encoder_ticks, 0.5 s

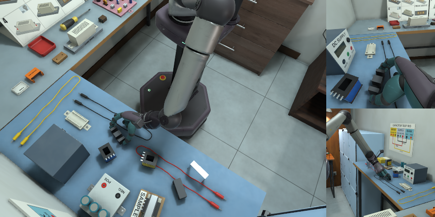R joints -46 62 -19 87 132 -51 9, 592 128 25, 62 -13 -77, -20 -98 0, 69, tips 15 4 124, 23 87 125, 6 90 125, -10 40 66, -21 39 60. Torso joints 705. Camera 767 441 839, -40 -28 -87, -65 76 6
1525,2758,1836,3042,3552,1471,2145,69,15,4,124,23,87,125,6,90,125,-10,40,66,-21,39,60,705

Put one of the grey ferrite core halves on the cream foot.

1526,2759,1836,3041,3551,1473,2145,48,15,15,124,24,81,126,6,82,125,-10,40,66,-21,39,59,705
